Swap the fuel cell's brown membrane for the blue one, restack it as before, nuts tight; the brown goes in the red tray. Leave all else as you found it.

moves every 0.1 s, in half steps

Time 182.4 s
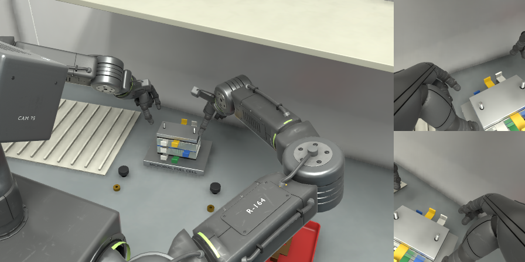C539 R512659460463593508521500598080t513490603i520588605m505578606r492534555l482533550e550612363 L479659467537593492479500402036t512494605i513427606m505464563r491466556l482467550e385602430

Rm501511499
hold
Lt500501500i500499500
Lt500504500i502495500m499499509
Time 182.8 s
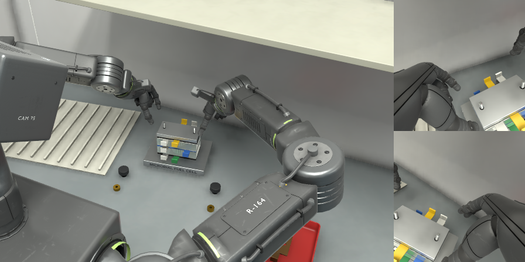C539 R512659460463593508521500598081t513490603i520587605m505589605r492534555l482533550e550612363 L479659467537593492479500402037t512495605i513427606m505464563r491466556l482467550e385602430

Lt500510500i504489500m499490527
Lt500514499i505488499m499465540
Lt500513499i506489499m501453533
hold
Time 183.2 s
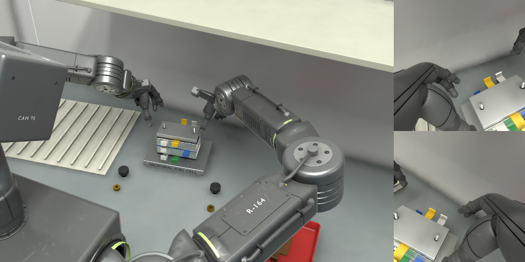C539 R512659460463593508521500598081t513490603i520587605m505589605r492534555l482533550e550612363 L479659467537593492479500402076t512509604i519413605m505428605r491466556l482467550e385602430

Li502496499m501474502
Lm500488500
hold
R500500488501496497500t500505501i500495500m500494500 L494498490501502502500t500490501i500508501m500509500
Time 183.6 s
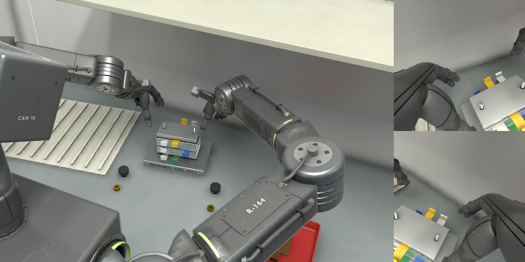C539 R512659460463593508521500598081t513490603i520587605m505589605r492534555l482533550e550612363 L479659467536593492479500402081t512511603i520411604m505410606r491466556l482467550e385602430

R500500472500492493500t500511501i500489500m500488500e508490486 L487500477503508505500t500485501i500514501m500512499
R503502445500482488500t500514501m500488500 L474502455506518510500t500485501i500515501m500511500
R505502416500474479500t500513500m500488500 L459504429510528517500t500488500i500512500m500510500
R505504393501466474500t500511500i501494499m500488500 L446504406511536524500t500487500i500512500m500512500e453478483
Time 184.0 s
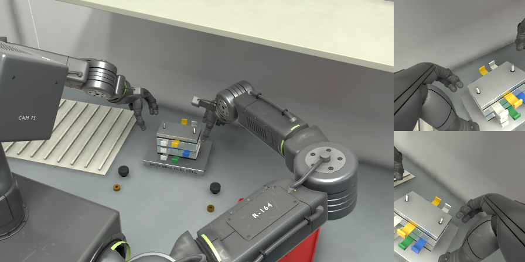C539 R513660451471595505511498599058t513505605i519576605m505575605r492534555l482533550e554610358 L474660460529595492468502405054t512493604i520428605m505425605r491466556l482467550e381601429

R507504380501460469500t500512500i500489500m500488500 L439506394513540527500t500487500i500512500m500512500e451474480
R508506373501458469500t500512500i500488500m500488500 L436508389514544529500t500494500i500507500m500512500e453474479
R508508370500458468500t500504500i500490500m500495500 L436508389514544529500t500497500i500505500m500505500e457476478
R508520378499460470500t500503500i500495500m500495500 L439520394512542528500t500501500i500501500e465484483
